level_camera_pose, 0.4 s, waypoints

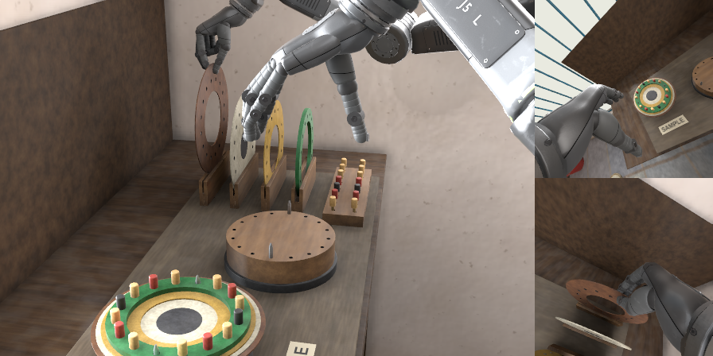R -123 321 1399, -5 97 -23, -98 0 21, 0, tips 15 40 124, 23 51 125, 7 51 125, -10 40 62, -21 40 56. L 45 226 683, 0 100 0, 98 0 -21, 96, tips 15 12 123, 21 -106 124, 4 -106 125, -13 -107 122, -28 -104 102. Base. Camera 620, 0 39 92, 100 0 0
R469580600495597477402500521000t500500500i500500500m500500500r500500500l500500500 L511556421500600500598500479096t500500500i500500500m500500500r500500500l500500500 B500500500

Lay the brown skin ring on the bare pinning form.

R465572574499599485401501512001t505533482i497484492m497483490r500500496l500500497 L511557421
